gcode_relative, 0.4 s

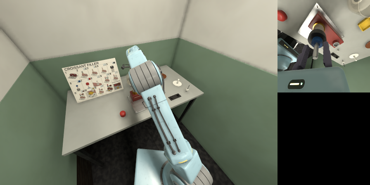R 599 268 206, 1 -1 -100, 100 -5 1, 39. Base. Head 5 45. Camera 21 191 646, 70 6 -71, 8 -100 0

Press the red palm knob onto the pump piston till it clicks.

G91 G1 X-13.8 Y9.1 Z42.9 A0.0 B0.0 C-0.7 S63.8
